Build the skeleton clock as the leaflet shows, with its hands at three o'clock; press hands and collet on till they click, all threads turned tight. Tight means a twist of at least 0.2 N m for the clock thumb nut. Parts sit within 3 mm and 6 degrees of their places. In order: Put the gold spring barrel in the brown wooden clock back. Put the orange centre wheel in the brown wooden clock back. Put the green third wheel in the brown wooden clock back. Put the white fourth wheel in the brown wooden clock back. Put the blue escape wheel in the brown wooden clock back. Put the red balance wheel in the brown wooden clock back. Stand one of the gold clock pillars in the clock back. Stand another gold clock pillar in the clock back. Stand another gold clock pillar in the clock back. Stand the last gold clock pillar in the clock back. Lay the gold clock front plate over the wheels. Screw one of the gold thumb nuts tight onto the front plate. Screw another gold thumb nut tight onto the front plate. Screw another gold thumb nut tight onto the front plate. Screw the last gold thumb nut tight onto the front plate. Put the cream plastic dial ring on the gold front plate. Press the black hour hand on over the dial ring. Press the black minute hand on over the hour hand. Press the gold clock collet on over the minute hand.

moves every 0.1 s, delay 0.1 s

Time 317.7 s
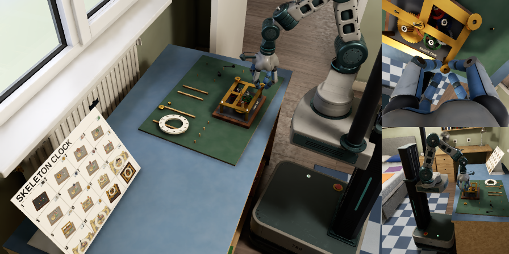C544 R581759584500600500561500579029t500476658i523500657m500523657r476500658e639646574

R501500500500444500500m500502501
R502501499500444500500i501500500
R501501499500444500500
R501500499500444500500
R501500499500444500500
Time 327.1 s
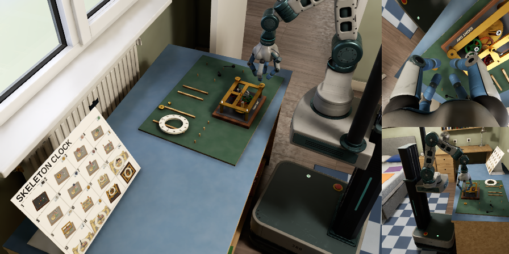C544 R582754594500600500406500535035t500473658i527500658m500527657r473500657e641644577

R502508514500481500500
R503508514501481500500
R503507514501481501500
R503507514500481500500
R503507514500480500500
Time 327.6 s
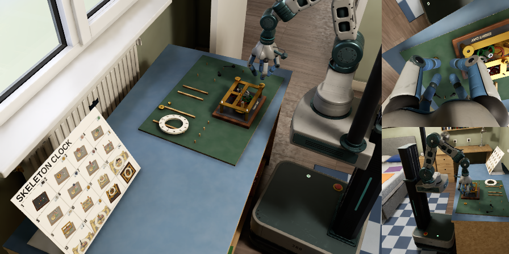C544 R583758602500600500400500500035t500473658i527500658m500527657r473500657e639646580

R503508514500480500500
R503509513501481500500
R502511512501481501500
R502513509500480500500
R503514507500481500500
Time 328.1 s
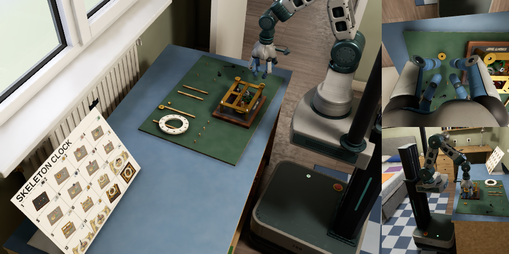C544 R583763609500600500407500464035t500473658i527500658m500527657r473500657e635648584

R502515503501482500500
R502514501501484501500
R501510499500488500500
R501506499500492500500
R501503499
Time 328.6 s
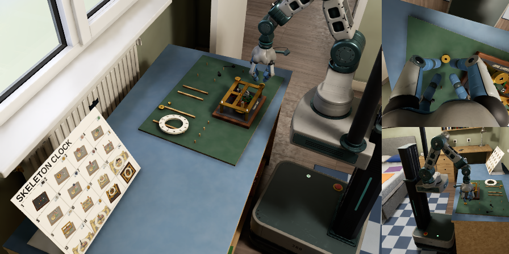C544 R584769611501600500421500439035t500473658i527500658m500527657r473500657e631650587

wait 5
R501501500
hold
R501501499
hold
R501501499
hold
R503505499
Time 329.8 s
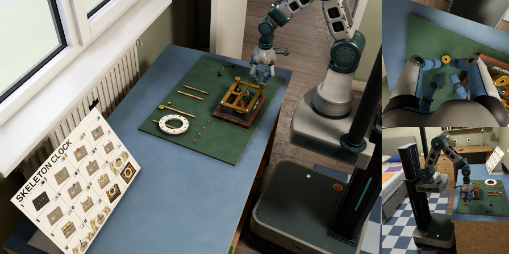C544 R584770611500600500422500438035t500473658i527500658m500527657r473500657e631651587

R506510497e490510506
R509518496
R510523497
R507522498
R504515499
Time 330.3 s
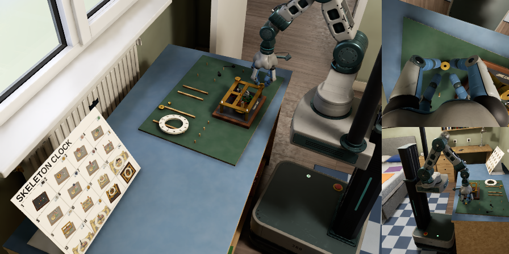C544 R586777610500600500422500438035t500473658i527500658m500527657r473500657e629653588

R502507499
R501503499
hold
hold
Rt500506500i495500500m500495500r505500500
hold
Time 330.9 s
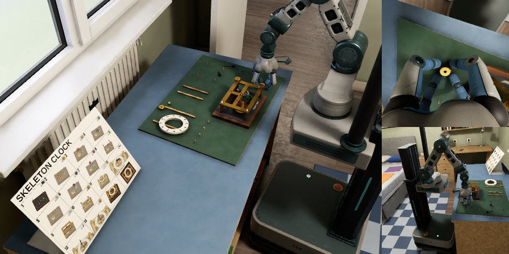C544 R587780610500600500422500438035t500473658i527500658m500527657r473500657e627655589

Ri494500500r505500500
Rt500507499i494500500m500495500r505500500
Rt500507499i494500500m500495500r505500500
Rt500507499i494500500m500495500r505500500
Rt500508499i499500500m500500499r500500499
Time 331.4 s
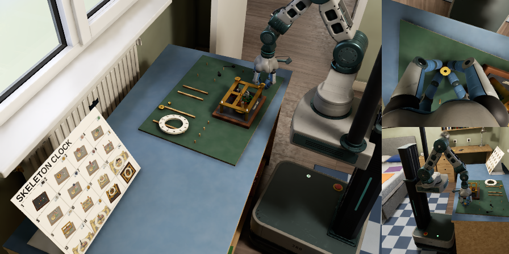C544 R588780611501600501421501438023t500479658i520500658m500520658r479500658e627655589

Rt500502499i496500499m500497499r504500499
Rt500505497i492500496m500492496r509500496
hold
R499501498r508500497
R499498498t500504498m500493497
